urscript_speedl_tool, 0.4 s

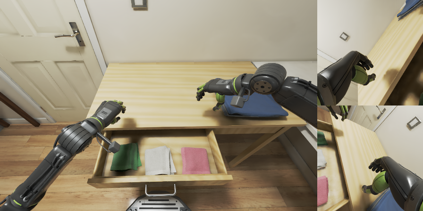R 201 400 365, -1 99 11, -70 -8 71, 59, tips 15 10 124, 21 84 125, 4 84 125, -13 85 122, -27 87 109. L -169 456 346, 1 85 52, -43 47 -77, 19, tips 15 -30 124, 21 -64 125, 4 -64 125, -13 -65 122, -28 -67 109. Base. Head 0 49. Camera 1347, 0 75 66, 100 0 0

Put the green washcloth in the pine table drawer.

speedl(in_tool([0.000, 0.000, 0.000, 0.00, 0.00, 0.00]), a=5) # right
rq_move(97) # right
set_thumb([0.000, 0.000, 0.000]) # right
set_index([0.000, 0.000, 0.000]) # right
set_middle([0.000, 0.000, 0.000]) # right
set_ring([0.000, 0.000, 0.000]) # right
set_little([0.000, 0.000, 0.000]) # right
speedl(in_tool([0.012, 0.013, -0.010, -0.08, 0.07, 0.22]), a=5) # left
rq_move(170) # left
set_thumb([0.000, 0.014, 0.000]) # left
set_index([-0.001, -0.017, -0.001]) # left
set_middle([0.000, -0.014, -0.001]) # left
set_ring([0.000, -0.015, 0.000]) # left
set_little([0.000, -0.015, 0.000]) # left
set_base([0.000, 0.000, 0.000])
set_head([0.00, 0.00])
